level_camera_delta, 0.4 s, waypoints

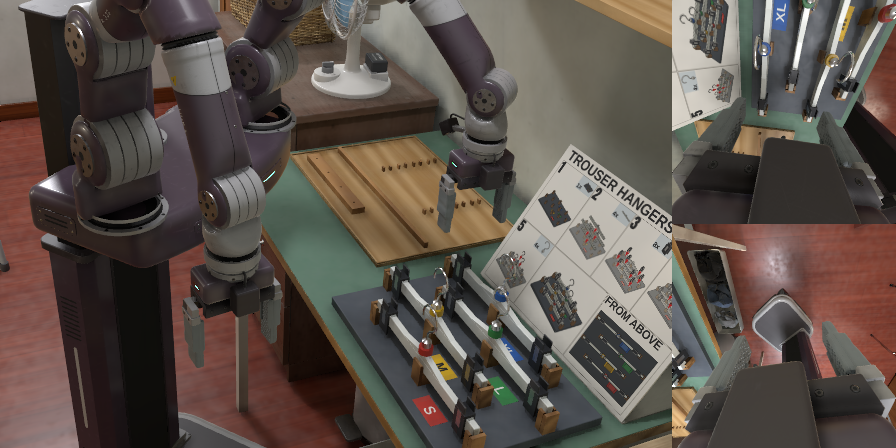R -95 720 839, 0 100 1, -86 0 -52, 94. L 268 714 1173, 1 100 0, -93 1 -36, 94. Base. Camera 931, 3 53 85, 100 -6 0

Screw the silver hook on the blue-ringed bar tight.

R501500499500500500500 L477493511501500501500 B500500500
